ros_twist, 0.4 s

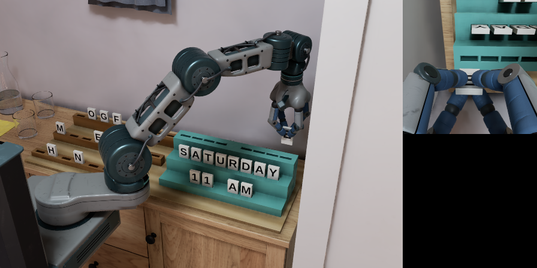R 525 -452 230, 8 0 -100, 69 72 5, 16, tips 0 -17 156, 16 0 157, 0 17 157, -17 0 157. Base. Camera -654 -722 917, 78 36 -51, 42 -91 -1

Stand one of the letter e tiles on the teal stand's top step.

twist: {linear: {x: 0.000, y: -0.001, z: -0.038}, angular: {x: 0.00, y: 0.00, z: 0.00}}
gripper: {position: 0.001}
thumb: {thumb_x: 0.000, thumb_y: 0.000, thumb_z: 0.000}
index: {index_x: 0.000, index_y: 0.000, index_z: 0.000}
middle: {middle_x: 0.000, middle_y: 0.000, middle_z: 0.000}
ring: {ring_x: 0.000, ring_y: 0.000, ring_z: 0.000}
cmd_vel: {linear: {x: 0.000, y: 0.000}, angular: {z: 0.000}}
